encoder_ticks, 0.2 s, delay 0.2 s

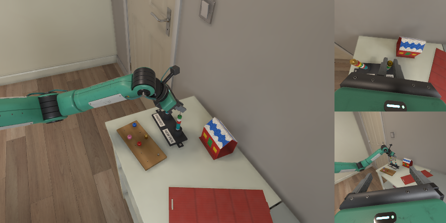R joints 30 20 0 143 -106 82 -3, 447 -105 382, 45 88 -17, 89 -45 4, 110. L joints 44 38 -22 88 -150 77 24, 775 416 169, 69 10 -72, 14 -99 0, 17. Torso joints 602. Base. Camera 557 -127 737, 20 67 -72, 97 -22 7
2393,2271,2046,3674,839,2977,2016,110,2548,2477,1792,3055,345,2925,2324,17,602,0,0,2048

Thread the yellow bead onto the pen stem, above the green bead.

2393,2271,2046,3674,839,2977,2016,110,2522,2475,1788,3045,336,2891,2327,0,602,0,0,2048
